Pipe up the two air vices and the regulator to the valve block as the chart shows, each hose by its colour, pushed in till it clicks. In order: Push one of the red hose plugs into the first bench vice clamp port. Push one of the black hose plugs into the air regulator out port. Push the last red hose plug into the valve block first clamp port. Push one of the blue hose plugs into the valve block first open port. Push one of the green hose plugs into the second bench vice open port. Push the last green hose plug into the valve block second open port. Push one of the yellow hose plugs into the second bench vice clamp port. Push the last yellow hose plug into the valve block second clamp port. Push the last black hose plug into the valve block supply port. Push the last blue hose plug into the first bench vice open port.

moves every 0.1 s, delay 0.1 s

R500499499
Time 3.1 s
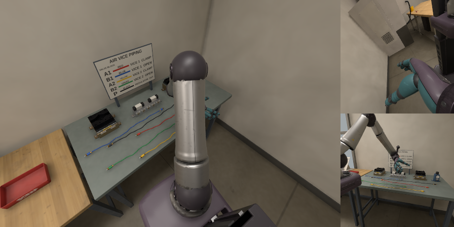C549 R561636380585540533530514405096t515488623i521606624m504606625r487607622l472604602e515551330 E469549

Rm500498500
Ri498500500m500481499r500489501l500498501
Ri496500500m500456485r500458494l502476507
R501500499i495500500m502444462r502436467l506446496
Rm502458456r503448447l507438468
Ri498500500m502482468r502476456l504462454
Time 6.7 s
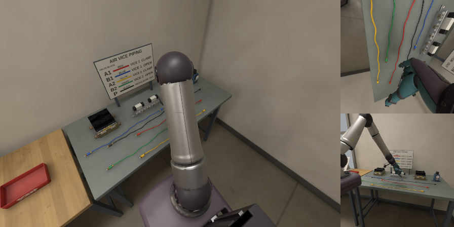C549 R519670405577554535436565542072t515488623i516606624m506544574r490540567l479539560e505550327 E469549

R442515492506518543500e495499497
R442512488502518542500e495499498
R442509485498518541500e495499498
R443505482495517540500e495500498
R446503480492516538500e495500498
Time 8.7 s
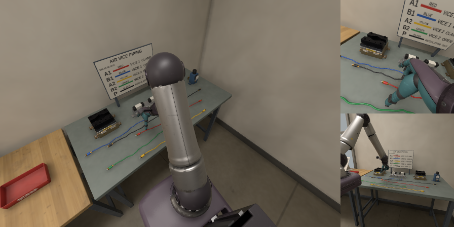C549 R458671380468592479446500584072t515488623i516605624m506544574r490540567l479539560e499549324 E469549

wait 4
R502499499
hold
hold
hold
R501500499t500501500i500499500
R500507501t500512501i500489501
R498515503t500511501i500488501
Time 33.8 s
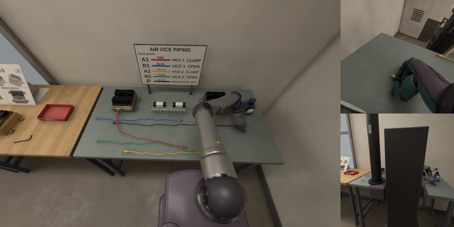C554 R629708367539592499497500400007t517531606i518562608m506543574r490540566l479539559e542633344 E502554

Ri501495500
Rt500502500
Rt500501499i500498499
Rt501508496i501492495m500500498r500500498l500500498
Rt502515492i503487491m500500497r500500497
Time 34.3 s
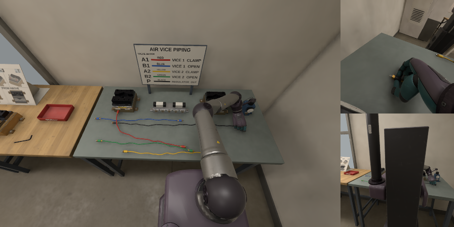C554 R629708367539592499497500400003t518533605i518558607m506543573r490540566l479539559e542633344 E502554

Rt502516492i503485491m500500497l501500497
R500499499t501517492i503484492m500500497r500500497
R500492498500498500500t501515493i503486493m500500497r500500497l501501498
R501484498500496500500t501516491i503484491m500500497l500500498
R503475496500492500500t502515492i503486491m500500497r500500497l500500498e483489502
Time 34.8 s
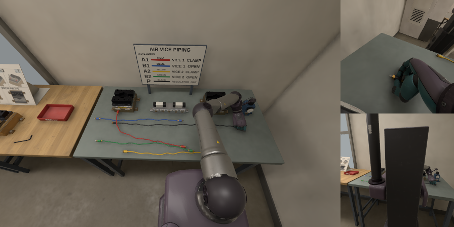C554 R629707367539592499498500400001t518534606i519557607m506544569r490540562l479540556e542632344 E502554

R505470494501488500500t501510495i502490494m500500497l500500498e477486502
R508469492501484500500t501506497i501493497m500500497r500501497l500501498
R510470490500480500500m500500497r500501497l500501498
R512473488500477500500t501507497l500501498
R513476488499475499500m500501498r500501498l500501498
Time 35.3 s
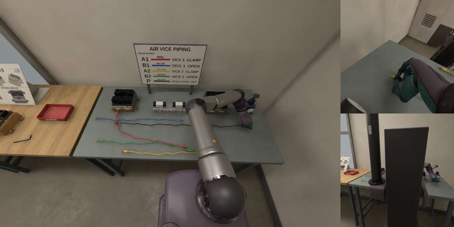C554 R632696365538592507518500402001t518534606i518557608m507544564r490541558l478541552e533626344 E502554

R514479488500475499500
R514482489500475499500i502492495m500501499r500501499
R513485491500474500500t501509496i502491494r499502499
R511487494500474500500t500507496i501492495e489482498
R510490497500474499500t500507497e493478498
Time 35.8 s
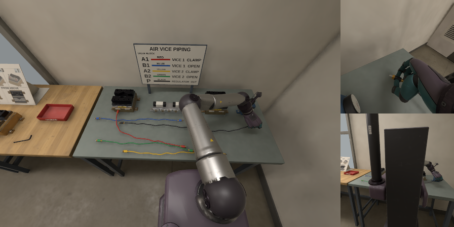C554 R637688362532592521554501416002t518534606i518557608m507545563r490543556l478542551e524616344 E502554

R508492500500474499500e496475498
R507495503500474499500e504472499
R506496506500474500500t501508496i502492495
R505498508500474500500t501507497i502492496
R504500511500474500500
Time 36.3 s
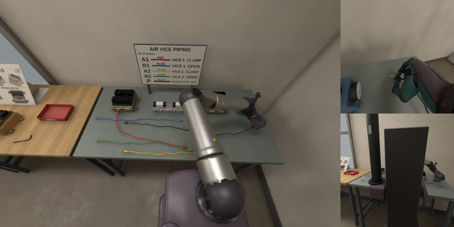C554 R640686364523592531580500440002t518534606i519557608m507545563r489543556l478542551e525604343 E502554

R503504512500474499500
R502508513500475499500
R502513513500475500500t501508496i501491495
R502517514500475500500
R502522514501477500500
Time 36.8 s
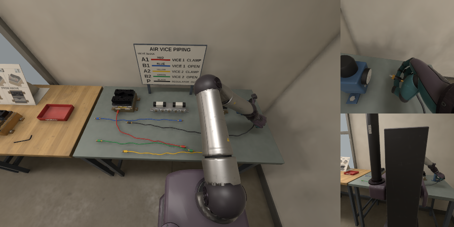C554 R640691369511592537596500471002t518534606i519557608m507545563r489543556l478542551e543586340 E502554

R501525514501479500500t500510495i501490494
R501527512501483500500t501512494i502488493
R500526510501486500500t501513493i503487492
R500520506501491500500t501515492i503485490
Rt502517491i504484489
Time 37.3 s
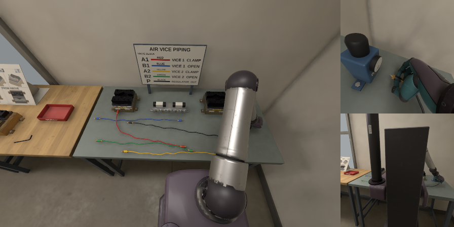C554 R640701374502592538600500494001t518534606i518557608m507545563r489543556l478542551e566581334 E502554

Rt501513493i503488492
Rt500508496i501492495m500501499r500501499
Rt500506497i501493496
hold
Rm500500501
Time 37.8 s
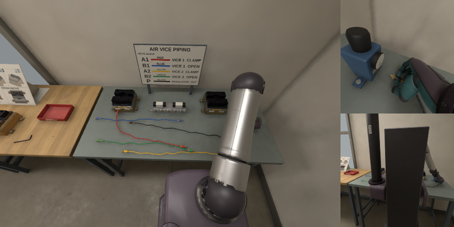C554 R640702375502592539600500496002t518534606i518557608m507546562r490544555l478542551e568582333 E502554

hold
hold
hold
hold
hold
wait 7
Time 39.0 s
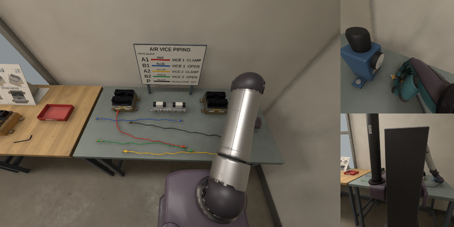C554 R640702374502592539600500496002t518534606i518557608m506546563r490544555l478542551e568582333 E502554

hold
hold
hold
hold
hold
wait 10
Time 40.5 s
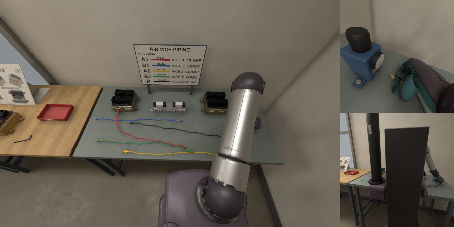C554 R640702374502592539600500496002t518534606i518557608m506546563r490544555l478542551e568582333 E502554

hold
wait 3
R500500507498500500500
R500501515495499500500
R500501522
R499500524
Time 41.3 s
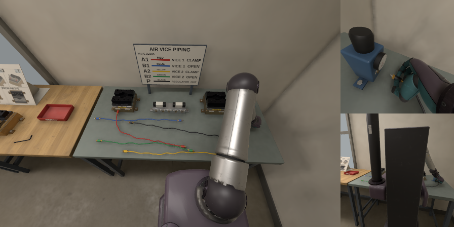C554 R640703378501593536600500496002t518534606i518557608m506546563r490544555l478542551e563585337 E502554

R500499521
R500499516
R500499512500502500500
R499499509500504500500
R499499507
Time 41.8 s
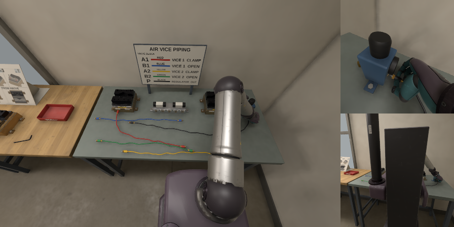C554 R640703385502594535600500495002t518534606i518557608m506546563r490544555l478542551e555592341 E502554

hold
Rt500507497i502491495r500500501
Rt500509496i502489494
Rt500511495i502488492
Rt501513493i503486491
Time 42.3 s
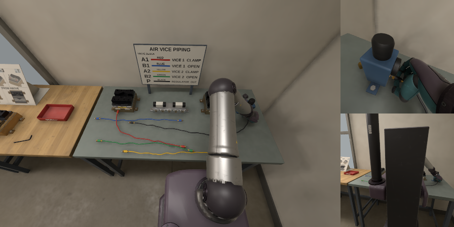C554 R640703386502594535600500493002t518534606i518557608m506546563r490544556l478542551e552595342 E502554

Rt501517490i502482487m500499500
R497498503500501500500t503522486i499478481
R498498503500503499500i503477481
R498499505501505499500t505523486i505475481
R498499508502507499500
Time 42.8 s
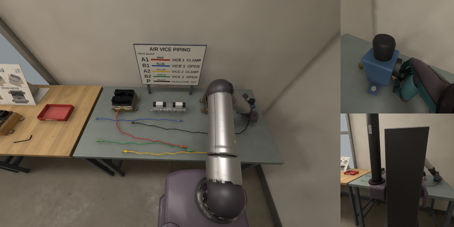C554 R640703386503594534600500491000t516536605i519558608m507545563r490544556l478542551e550596343 E502554

R497500509504510499500
R496500509505511499500
R497500509506505499500
R500500509506496499500
R501498509500489500500
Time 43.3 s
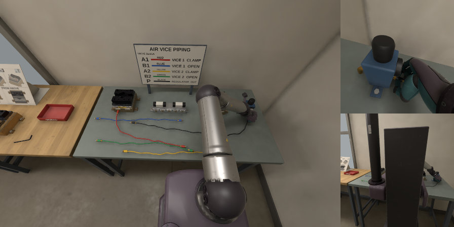C554 R640703388508592539598500481000t514536605i518558608m507545563r490544556l478542551e544604345 E502554

R502496509494488501500
R500495510489495501500
R498495510489503501500
R495496509495509500500t508523486i506476481
R495498509502509499500t507523484i506476482
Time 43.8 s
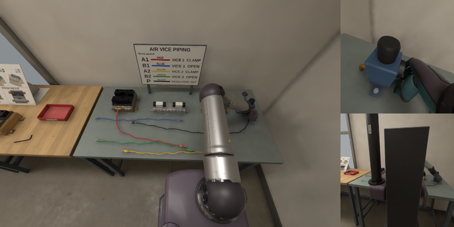C554 R641703389505595530599500484000t514536605i518558608m507545563r490544556l478542551e543606345 E502554

R497500504505504499500
R498500500504497499500
R499499498502493500500
R499499496501492500500
R499499496
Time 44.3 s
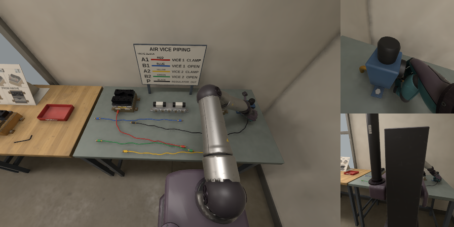C554 R640703388505594535599500485000t515536605i518558608m507545563r490544556l478542551e544603344 E502554

hold
hold
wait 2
R498499499t503518489i504480487
Rt501507497i501492497
Rt500499500i500501500
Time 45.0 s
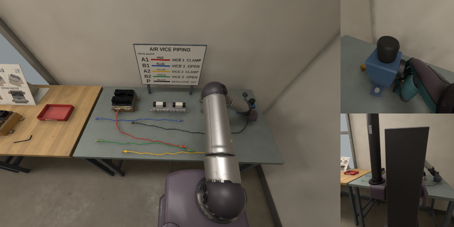C554 R640703388504594535599500487000t516536605i519558608m507545563r490544556l478542551e546600344 E502554

R499498499t500497500i499503500
R499492497501501500500t500495500i500504499
R499482495502503500500t501492500i499507498m500499505r500498503l500499504
R499470490503507499500t501495500m500498507r500499503l500499503
R498463485504512499500t502498501i500503500m500499509r500498506l501498506
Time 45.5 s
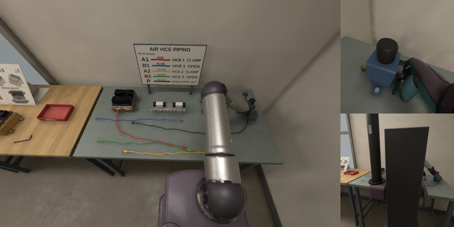C554 R640701388505593536599500486008t516531606i518563608m507544564r490543557l478541551e546599343 E502554

R490462479503517499500r500499503l501499503
R480466474501520500500i500499500m500501504r500497504l500500503e440514498
R463474471500523500500i500499500r500498503l500500502e426523494
R449481470500525500500r500499503e419529488
R439487470500525499500m500500501e417532481
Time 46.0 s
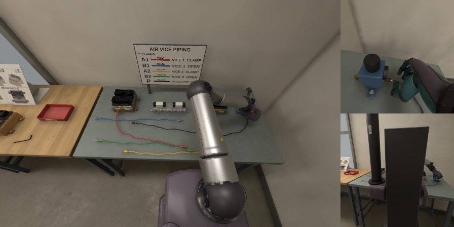C554 R633687379514592536593501462011t518529607i517566608m507544573r490539564l478540558e521601342 E502554

R434492470500525499500r500501501l501500501e423532476
R432495470500525499500r500501501e428530471
R431497470500524500500e436526468
R430499471500524500500r500500501l500499501e442521465
R430500472499523500500e450517465
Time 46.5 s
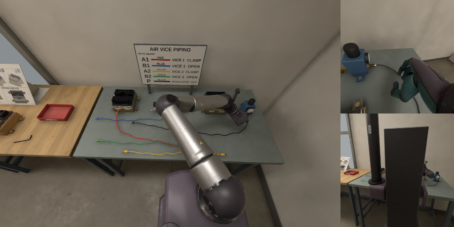C554 R607684367526592530575500434011t518529607i518566608m507544574r490540566l479540559e493611330 E502554

R430501472499523500500e455512464
R430501473499523500500e458509463
R430501472499523500500e463506464
R430502473499522501500e468503465
R430503473499522501500
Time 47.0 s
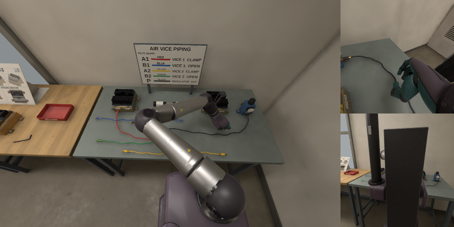C554 R582684358534592521553500415011t518529607i518566608m507544574r490540566l478539560e479614319 E502554

R430504474499522501500
R430502474500522501500
R430503474500522501500
R430504473499522500500e482495471
R430505473499522500500e485496474
